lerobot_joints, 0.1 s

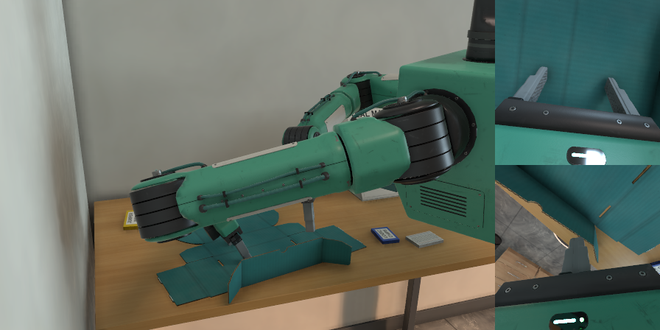R joints 82 10 -100 110 90 -76 73, 365 80 109, -21 7 -97, 43 -89 -16, 0. L joints 70 45 -96 97 99 -59 -67, 533 155 18, -16 -43 -89, -93 36 0, 90. Torso joints 665. Base. Camera -217 959 649, 63 -70 -34, -75 -66 0
{"right_j1.pos": 82.2, "right_j2.pos": 9.6, "right_j3.pos": -99.9, "right_j4.pos": 110.1, "right_j5.pos": 90.2, "right_j6.pos": -75.8, "right_j7.pos": 73.4, "right_grip.pos": 0, "left_j1.pos": 70.1, "left_j2.pos": 45.1, "left_j3.pos": -95.7, "left_j4.pos": 96.6, "left_j5.pos": 99.4, "left_j6.pos": -58.9, "left_j7.pos": -67.1, "left_grip.pos": 82, "t1.pos": 664.7, "forward.pos": 0.0, "left.pos": 0.0, "turn_left.pos": 0.0}

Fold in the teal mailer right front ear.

{"right_j1.pos": 81.8, "right_j2.pos": 9.4, "right_j3.pos": -100.1, "right_j4.pos": 112.9, "right_j5.pos": 89.5, "right_j6.pos": -75.6, "right_j7.pos": 86.1, "right_grip.pos": 0, "left_j1.pos": 69.3, "left_j2.pos": 44.7, "left_j3.pos": -96.3, "left_j4.pos": 96.0, "left_j5.pos": 98.7, "left_j6.pos": -58.3, "left_j7.pos": -67.8, "left_grip.pos": 82, "t1.pos": 663.6, "forward.pos": 0.0, "left.pos": 0.0, "turn_left.pos": 0.0}
